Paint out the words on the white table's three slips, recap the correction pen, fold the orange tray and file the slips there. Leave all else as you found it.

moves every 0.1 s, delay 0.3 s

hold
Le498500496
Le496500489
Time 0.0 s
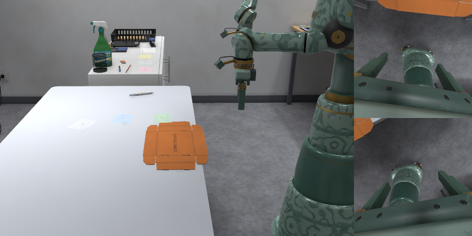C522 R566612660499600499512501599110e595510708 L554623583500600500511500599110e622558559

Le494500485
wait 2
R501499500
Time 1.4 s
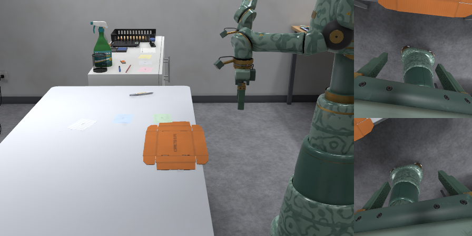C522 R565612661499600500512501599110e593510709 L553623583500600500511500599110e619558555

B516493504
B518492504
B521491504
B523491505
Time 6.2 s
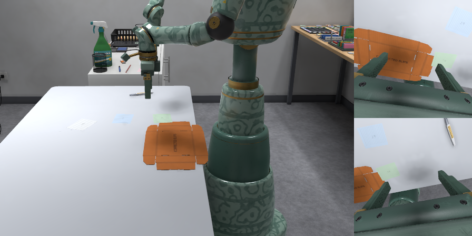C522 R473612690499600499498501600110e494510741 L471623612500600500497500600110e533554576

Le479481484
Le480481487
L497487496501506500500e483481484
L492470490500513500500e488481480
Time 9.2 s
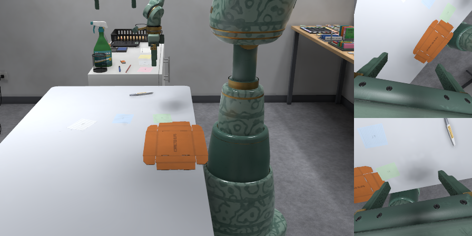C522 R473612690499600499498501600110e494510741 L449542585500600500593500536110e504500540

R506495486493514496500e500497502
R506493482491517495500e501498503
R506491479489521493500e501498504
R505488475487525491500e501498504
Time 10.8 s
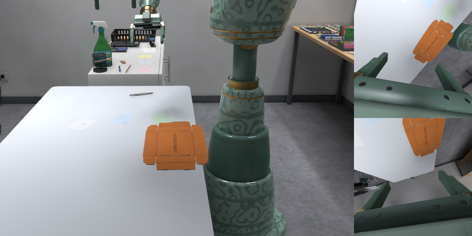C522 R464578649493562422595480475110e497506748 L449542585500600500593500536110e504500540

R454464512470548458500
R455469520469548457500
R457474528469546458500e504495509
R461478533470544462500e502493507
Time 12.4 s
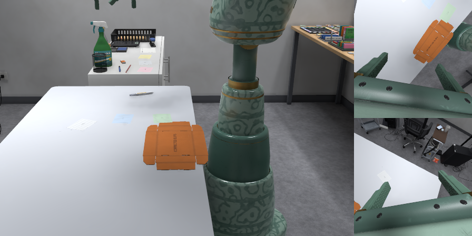C522 R421542693430569484448465578110e501490760 L449542585500600500593500536110e504500540

R522502517499509483500
R522499513499507484500
R521498509498505485500
R519497507498504487500e501498501
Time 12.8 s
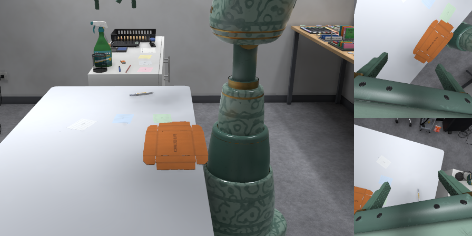C522 R431544705453588495459483589110e503485763 L448542585500600500593500536110e504500540

R517497506499503488500
R514497504499502490500
R512497503499501492500
R510497502499501495500
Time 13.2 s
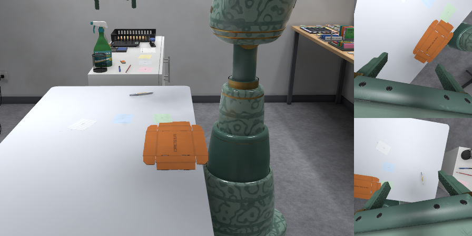C522 R439543708470595496463493593110e504483764 L449542585500600500593500536110e504499540

R507497501499501496500
hold
hold
R501500500
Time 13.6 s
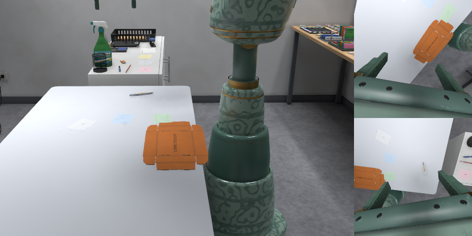C522 R445542710482598494465499594110e505482765 L448542585500600500593500536110e504499541

hold
hold
hold
R500501500e500505500 L500502500e499499499
R500505500e500508500 L500505500
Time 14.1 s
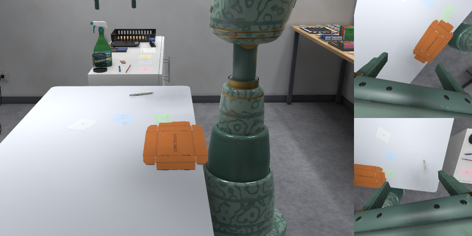C522 R445542710484598494465500594110e505482765 L449542585500600500593500536110e504499541

R500509500e500512500 L501508500e500504498
R500511500e500514501 L501511500e499507498
R501515500e500518501 L501516500e499512498
R501518500e500521501 L500518500e499515499
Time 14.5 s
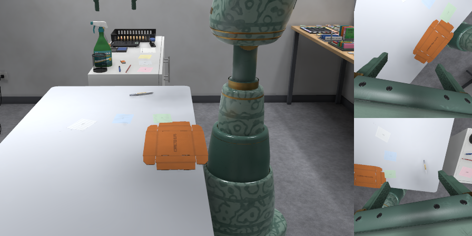C522 R445544710484598494465500594110e505485765 L448544585500600500593500536110e504500540

R500521500e500523501 L500521500e499517499
R500525500e499525500 L500524500e499519499
R501526500e499526500 L500526500e499521499
R501523500e499524501 L500524500e499521499
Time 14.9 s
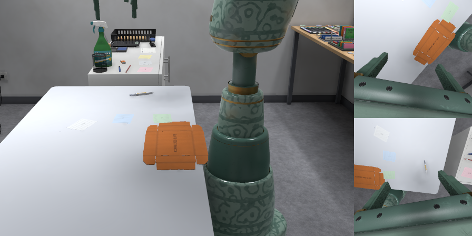C522 R445551710484598494465500594110e505491765 L448551585500600500593500536110e503505539

R500521500e499523501 L501521500e499520499
R500519500e499521501 L501519500e499518499
R501518500e499519501 L501517500e499516499
R501518500e499519501 L501517500e499516499
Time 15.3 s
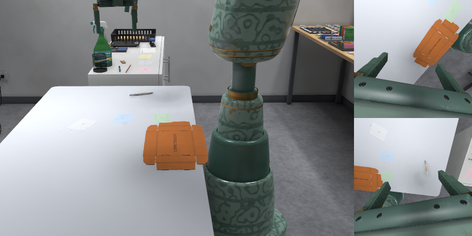C522 R445563710484598494465500594110e504505765 L448563586500600500593500536110e503516539

R500517500e499518501 L500517500e499516499
R500516500e498518501 L500517500e498516499
R500518500e498520501 L500519500e498518498
R501521500e498523501 L501521500e498520498
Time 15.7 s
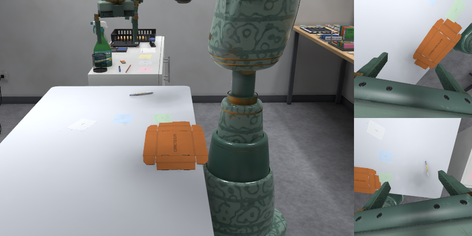C522 R445571710484598494465500594110e504513766 L448571586500600500593500536110e503523538

R500522500e498524501 L501522500e498521498
R500522500e498524501 L500522500e498521499
R501520500500500499500e498521501 L500519500e498519499
R501518500e498519501 L501518500e498517498
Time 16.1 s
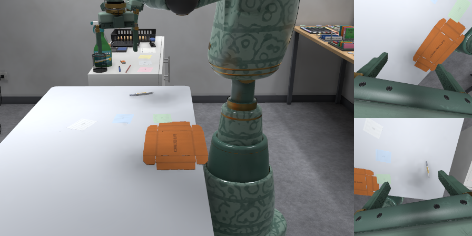C522 R445580710484598494465500594110e503523766 L448580586500600500593500536110e502531537

R501518500e498520502 L501519500e498518498
R500521500e498522502 L500521500e497520498
R500522500e498523502 L500521500e497521498
R500521500e498523502 L500520500e497520498
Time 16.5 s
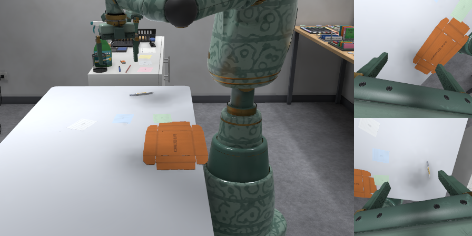C522 R445589710485599494465500594110e503532767 L448589586500600500593500536110e501540536

R500520500e498522502 L501521500500500499500e497520498
R501519500e498521502 L501520500e497519498
R501521500e498522502 L500520500e497520497
R500521500e497522502 L500520500e497520497
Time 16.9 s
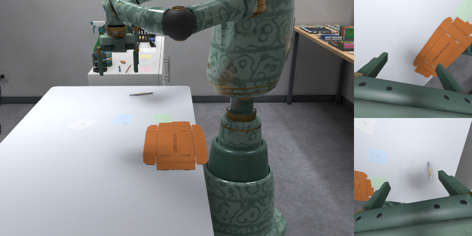C522 R445598710484599494465500594110e502542767 L448598586500600500593500536110e500549535

R500521500e497523502 L501521500e498521497
R500520500e498521502 L500520500e498519497
R501518500e498519502 L500518500e498517497
R501516500e498518502 L501516499e498516497
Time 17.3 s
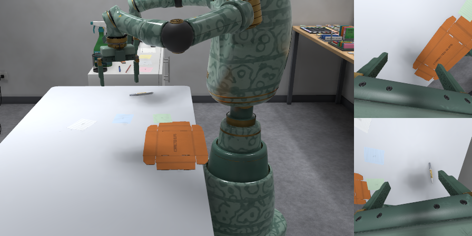C522 R445608710484599494465500594110e501552768 L448608586501600500593499536110e499558534

R501516500e497518502 L501516500e498516497
R501516500e497519502 L500516500e497517497
R500518500e497520502 L500519500e497518497
R500517500e497519502 L500517500e497517497
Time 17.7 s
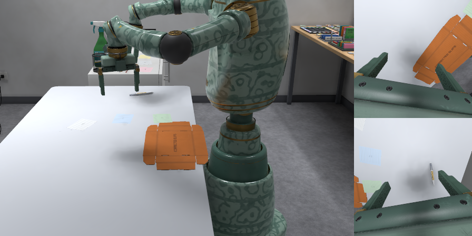C522 R445616710484599494465500594110e500560769 L448615586501600500593499536110e498565533

R501517500e497519503 L501517500e497517496
R501518500e497521503 L501518500e497518496
R500518500e497521503 L501517500e497517496
R500514500e497519503 L500514500e497515496
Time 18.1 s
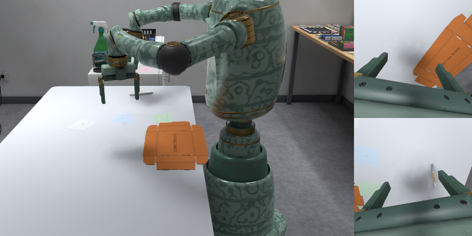C522 R445623710484599494465500594110e498568770 L448623585501600500593499536110e496573532

R501510500e497515503 L501510500500500501500e497512496
R501506500e498510502 L501506500e498507498
hold
R501501499500500501500
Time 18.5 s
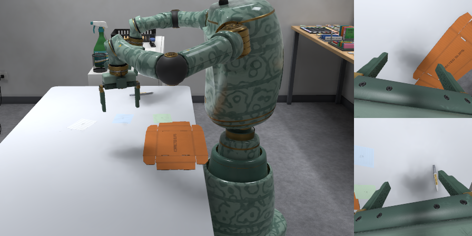C522 R445630710484599494465500594110e497577772 L448630585500600500593500536110e495579530

hold
R501501500
hold
hold
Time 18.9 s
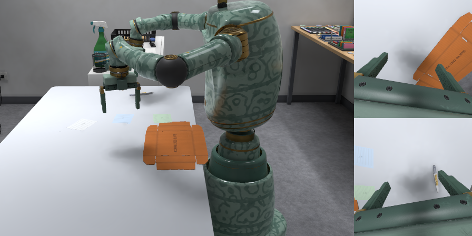C522 R445630710483598494465500594110e497578772 L449630585500600500593500536110e495580530

R511506514500500500490 L500494522503498506489
R521512528500500500481 L498487543506496512479
R525514534 L498483552507496514500
R525515534500500500491 L498484552508496514489
